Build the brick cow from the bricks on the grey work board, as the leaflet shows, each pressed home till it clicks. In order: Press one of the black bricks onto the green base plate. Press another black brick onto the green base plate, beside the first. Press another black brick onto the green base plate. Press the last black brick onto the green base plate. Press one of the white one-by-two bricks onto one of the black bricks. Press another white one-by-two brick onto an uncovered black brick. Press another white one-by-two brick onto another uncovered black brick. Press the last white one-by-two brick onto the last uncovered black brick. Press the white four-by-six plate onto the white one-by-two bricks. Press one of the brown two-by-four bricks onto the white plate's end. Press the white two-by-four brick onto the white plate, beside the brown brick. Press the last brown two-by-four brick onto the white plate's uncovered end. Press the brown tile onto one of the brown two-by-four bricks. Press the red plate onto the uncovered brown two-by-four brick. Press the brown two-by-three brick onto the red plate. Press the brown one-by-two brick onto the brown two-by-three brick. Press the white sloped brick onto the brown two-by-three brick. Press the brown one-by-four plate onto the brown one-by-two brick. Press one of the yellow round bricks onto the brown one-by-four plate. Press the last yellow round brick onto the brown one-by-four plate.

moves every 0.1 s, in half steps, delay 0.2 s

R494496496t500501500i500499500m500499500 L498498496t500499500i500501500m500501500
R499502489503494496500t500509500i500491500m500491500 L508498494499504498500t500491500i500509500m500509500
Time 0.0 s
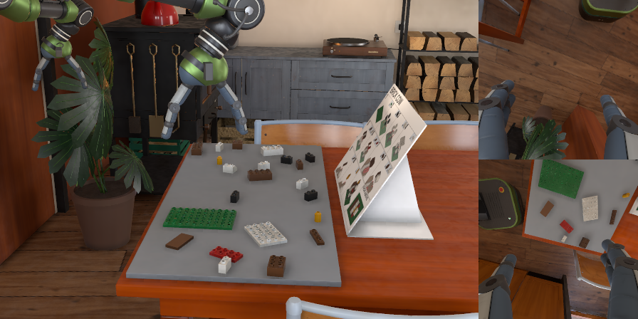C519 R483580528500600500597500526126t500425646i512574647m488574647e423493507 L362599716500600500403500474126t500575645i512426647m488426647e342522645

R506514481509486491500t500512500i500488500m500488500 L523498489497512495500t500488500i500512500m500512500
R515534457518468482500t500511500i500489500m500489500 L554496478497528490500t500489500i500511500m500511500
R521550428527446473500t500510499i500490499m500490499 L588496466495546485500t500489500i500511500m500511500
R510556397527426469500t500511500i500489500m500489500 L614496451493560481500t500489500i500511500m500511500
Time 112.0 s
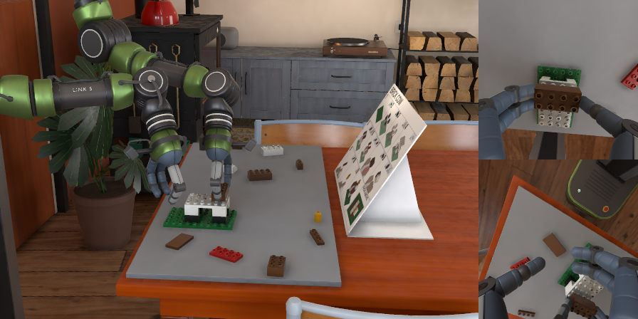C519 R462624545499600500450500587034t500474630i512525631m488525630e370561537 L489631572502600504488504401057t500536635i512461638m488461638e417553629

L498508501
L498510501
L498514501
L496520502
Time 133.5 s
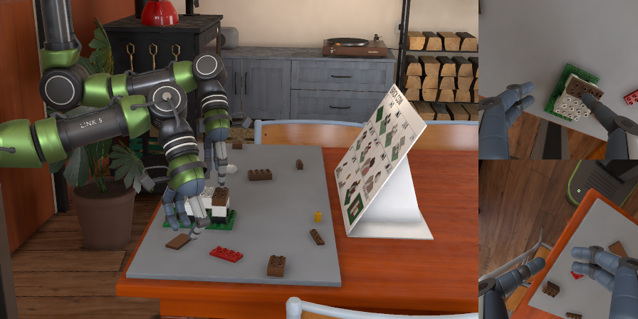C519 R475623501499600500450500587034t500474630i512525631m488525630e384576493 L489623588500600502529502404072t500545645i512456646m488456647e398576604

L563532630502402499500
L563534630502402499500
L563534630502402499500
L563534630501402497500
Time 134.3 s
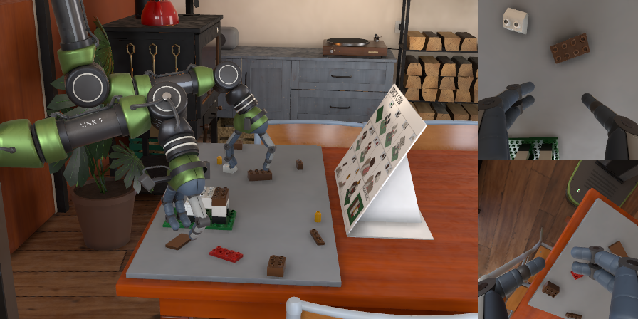C519 R475623501499600500450500587034t500474630i512525631m488525630e384576493 L509633629497600500598502479072t500545645i512456646m488456647e410575608

L518516538502468499500
hold
hold
hold
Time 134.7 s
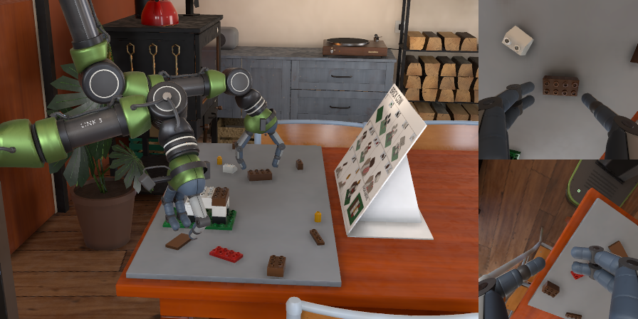C519 R475623501499600500450500587034t500474630i512525631m488525630e384576493 L515637642498600499599502514072t500545645i512456646m488456647e417573611

hold
hold
hold
L498500501
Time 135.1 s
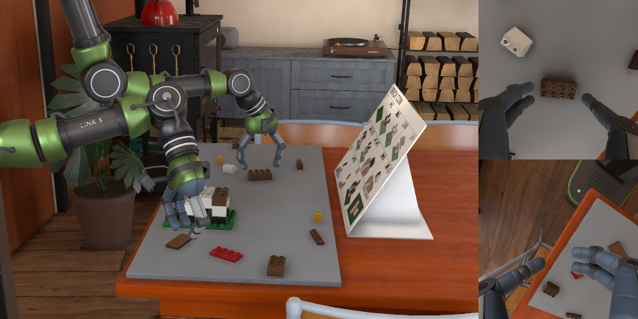C519 R475623501499600500450500587034t500474630i512525631m488525630e384576493 L515638643498600500599502516072t500545645i512456646m488456647e418573611

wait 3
L496512497
L497524495500502500500
L497534495
L498534496
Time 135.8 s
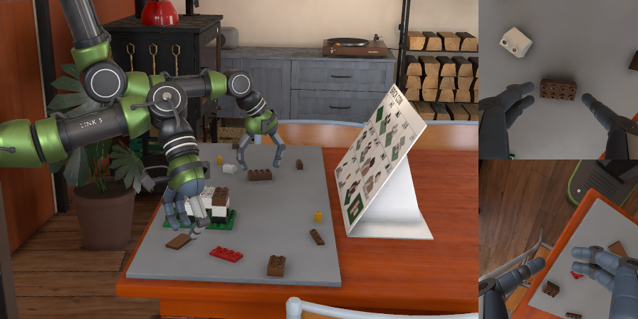C519 R475623501499600500450500587034t500474630i512525631m488525630e384576493 L515639643498600500599502516072t500545645i512456646m488456647e418573611

L497526499
L497516499
hold
hold
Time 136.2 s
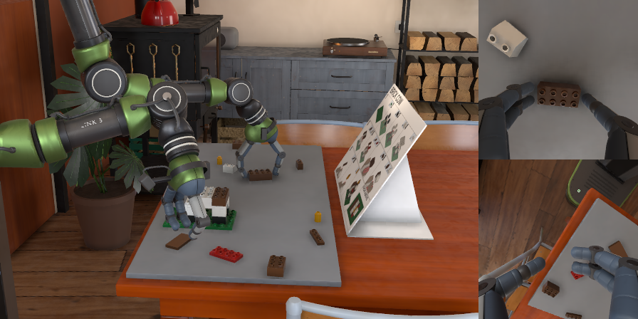C519 R475623501499600500450500587034t500474630i512525631m488525630e384576493 L515644642498600500599502515072t500545645i512456646m488456647e418573612

hold
L497500499t500496495i500504494m500504494
L497502499t500495493i500505493m500505493
Lt500495493i500505493m500505493
Lt500496493i500504493m500504493
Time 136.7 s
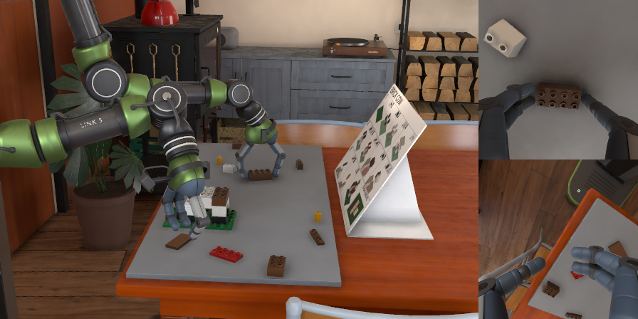C519 R475623501499600500450500587034t500474630i512525631m488525630e384576493 L515645642498600500599502515066t500543643i512459644m488459644e418573612

Lt500501500m500505493
L499496498t500494500i500504501m500503501
L498482496500504500500t500482498i500510502m500510502
L492466488500512500500t500471491i500517499m500516500
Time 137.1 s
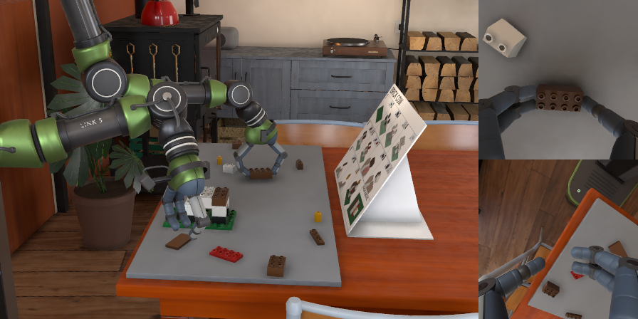C519 R475623501499600500450500587034t500474630i512525631m488525630e384576493 L515645642498600500599502515061t500542638i512463636m488464635e418573612

L475454463500532500500t500472490i500521495m500521496
L455450431500554500500t500474490i500523493m500523494
L438452405500574500500
L428454388500586500500
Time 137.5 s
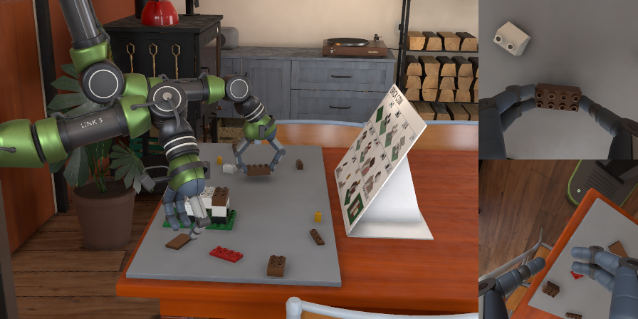C519 R475623501499600500450500587034t500474630i512525631m488525630e384576493 L513640639498600500600502506057t500536637i512462639m488462639e417574611

L424458384497592499500
L423458382497594499500
L423460382498594501500
L424458381498594501500
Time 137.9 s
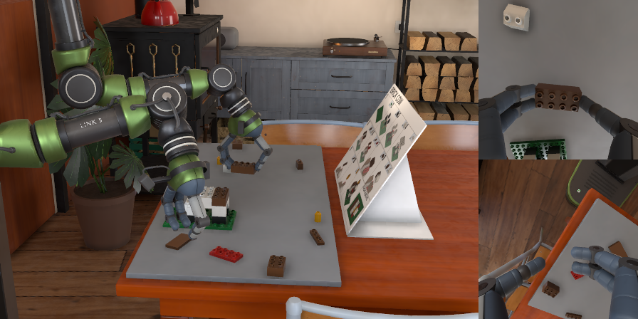C519 R475623501499600500450500587034t500474630i512525631m488525630e384576493 L503633622498600501592502462057t500536637i512462639m488462639e405575606

L424460379498594501500
L422462380498594501500
L421472378498596501500
L421482378498594501500
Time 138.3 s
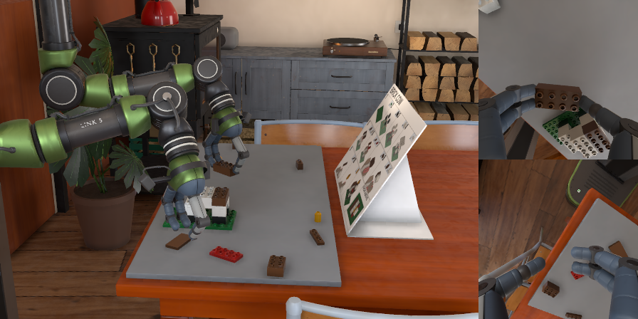C519 R475623501499600500450500587034t500474630i512525631m488525630e384576493 L491627604499600502562502422057t500536637i512462639m488462639e396576604

L422492380499592503500
L426498389499586503500
L441508411499570503500
L459514438496550502500
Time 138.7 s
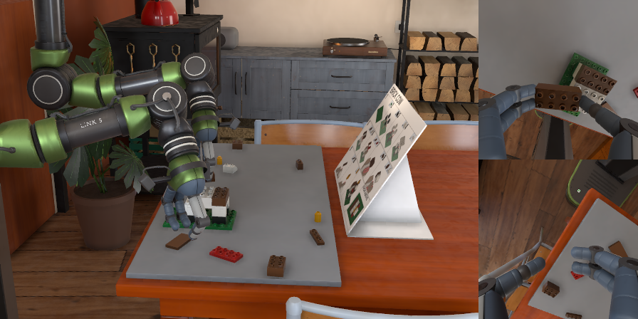C519 R475623501499600500450500587034t500474630i512525631m488525630e384576493 L479624585501600503516503401057t500536637i512462639m488462639e390575604

L476514465496528502500
L489510486498514501500
hold
hold
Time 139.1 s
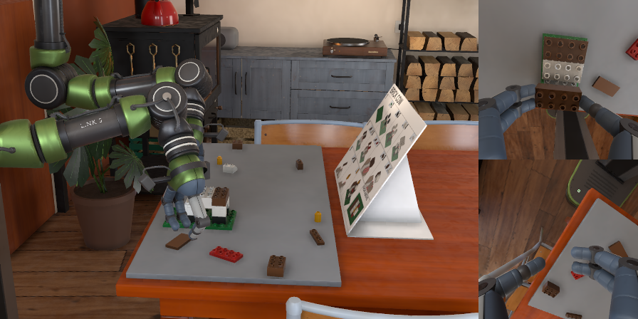C519 R475623501499600500450500587034t500474630i512525631m488525630e384576493 L473626575501600502489502401057t500536637i512462639m488462639e389575606

hold
L497498499
L499500498
L503506496502498499500
L503514496504498498500
L504520498
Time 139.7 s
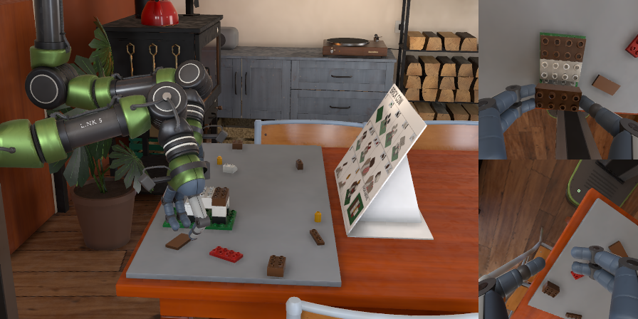C519 R475623501499600500450500587034t500474630i512525631m488525630e384576493 L472626575500600502487502401057t500536637i512462639m488462639e389575606

L502522499
L500524500
L500522500
L500518500
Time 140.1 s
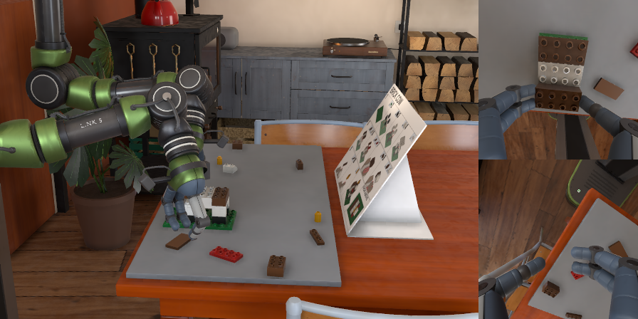C519 R475623501499600500450500587034t500474630i512525631m488525630e384576493 L473630574501600503488504401057t500536637i512462639m488462639e390575606

L497518499
L496522500
L494526501
L492532502
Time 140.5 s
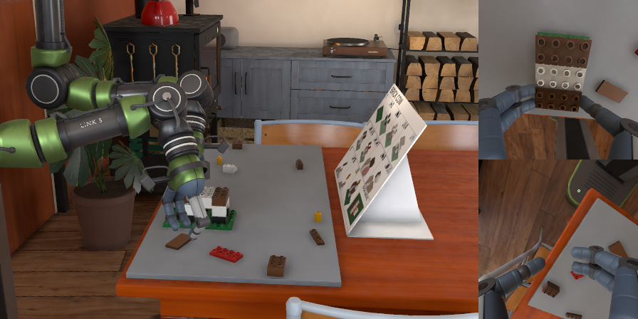C519 R475623501499600500450500587034t500474630i512525631m488525630e384576493 L473632574501600503488503401057t500536637i512462639m488462639e390575606

L492530502
hold
L492526502i500522495m500522495
hold
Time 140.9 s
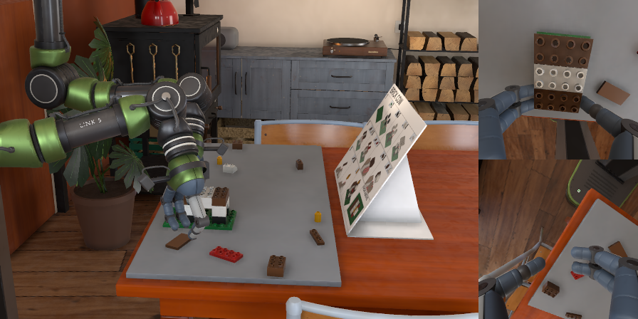C519 R475623501500600500450500587034t500474630i512525631m488525630e384576493 L473634574502600503488504401057t500536636i512462638m488462638e390575606

hold
L496512500t500481495i500517497m500517497
R499500503 L497502499500500500500t500494499i500506500m500506500
R497506517500494500500 L499500498t500501501i500500501m500500501
R492516539500486500500 Lt500502504i500499504m500499504
R486532576500472500500 L497500499t500503506i500498506m500498506
R480546610500462500500 L497494499t500503507i500497507m500497507
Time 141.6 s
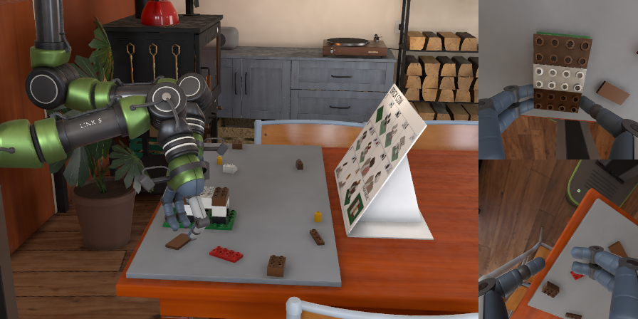C519 R475623502500600500450500586034t500474630i512525631m488525630e384576493 L473634574502600504488504401059t500536636i512460638m488460638e390575606

R474556635500452500500 L498476501t500506507i500497506m500497506
R473562646502448499500 L499458507500498500500t500505504i500499503m500499503
R472564649502446499500 L509440531498482501500
R472562645502448499500 L520434564498464501500
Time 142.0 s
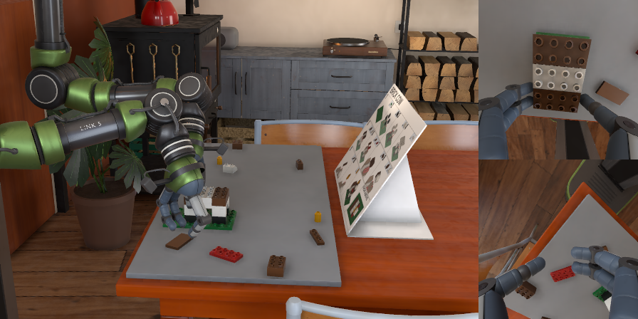C519 R473629516499600499435500576034t500474630i512525631m488525630e384576493 L473633574502600504488504401068t500541644i512456646m488456646e390575606

R476550620502456499500 L534452601496446502500
R481536589504468500500 L543474630496434502500
R488522553 L548494645496428502500
R494510525503490501500 L548504648498430501500t500501500
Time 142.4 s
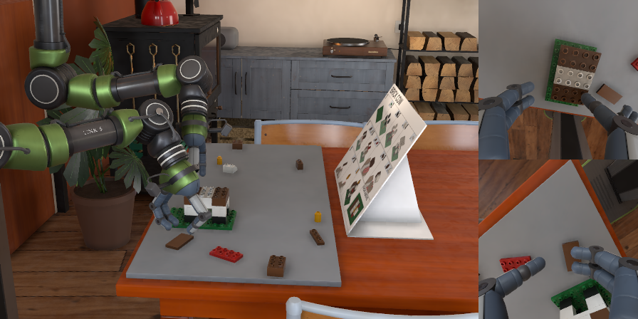C519 R469639539500600498417501555034t500474630i512525631m488525630e388576495 L476624582501600503503503400071t500544646i512456647m488456647e389575605

R497504508 L540506623498442501500
L529504592500456500500
L515502555
L507500528502486499500
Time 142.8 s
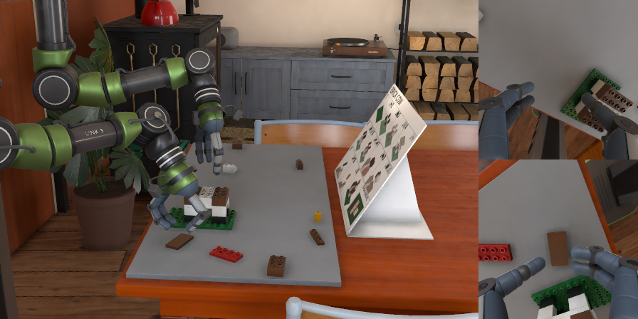C519 R468642545500600500412500548034t500474630i512525631m488525630e389576496 L484623604499600500539500408072t500545646i512456647m488456647e393576603

hold
hold
hold
hold
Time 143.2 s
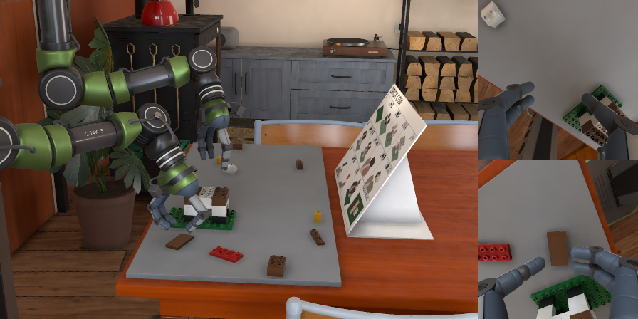C519 R468642545500600500412500548034t500474630i512525631m488525630e389576496 L486624611499600500549500413072t500545646i512456647m488456647e394576603

hold
R498516501 L499500498t500496495i500504495m500504495
R498530501 Lt500488484i500512484m500512484
R497540499 Lt500488485i500512485m500512485
R497538499 L499500498t500489489i500510489m500510489
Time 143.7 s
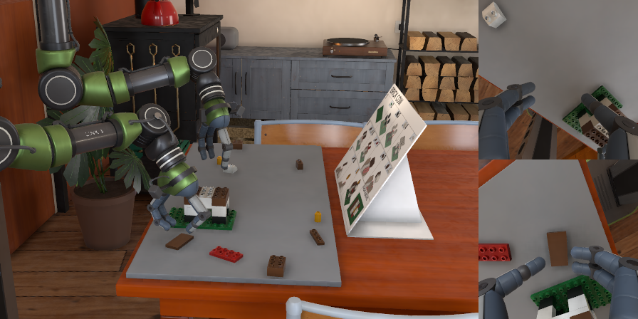C519 R468643545500600500412500548034t500474630i512525631m488525630e389576496 L486624611500600500550500413066t500543643i512459644m488459644e394576603

R497528499 Lt500501500i500498500m500499500
R499516498 L497500499t500495497i500503498m500503498
R497508499 Lt500498499i500504499m500504499
Li500503498m500503498
